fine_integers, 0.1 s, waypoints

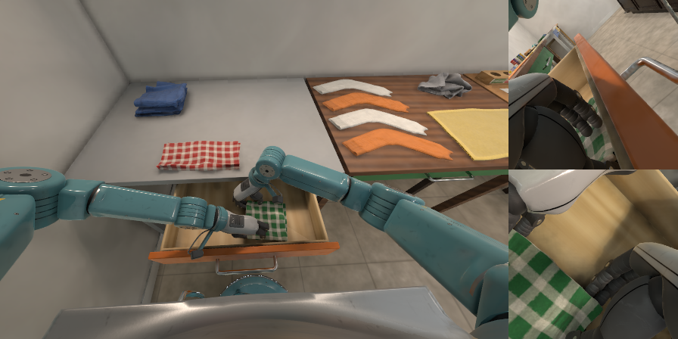R 419 -7 730, 0 -24 -97, 0 97 -24, 42, tips 15 18 125, 21 75 126, 4 75 125. L 310 -6 730, 0 -24 -97, 0 97 -24, 42, tips 15 -18 125, 21 -75 126, 4 -75 125. Base. Head -3 54. Camera 164 -4 1294, 58 -3 -81, -5 -100 0
41910,-658,73014,-81,-31155,3798,4202,1532,1812,12451,2103,7513,12553,431,7517,12503,31028,-646,72996,-73,-31160,3847,4189,1507,-1834,12453,2111,-7517,12554,438,-7529,12528,0,0,0,-510,9489

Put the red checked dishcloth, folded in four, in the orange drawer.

41927,-210,73221,-81,-31154,3797,4181,1522,1828,12451,2096,7488,12549,427,7578,12522,30950,-144,73201,-75,-31161,3848,4175,1500,-1842,12454,2105,-7491,12550,443,-7506,12522,17,26,-2,-549,9422
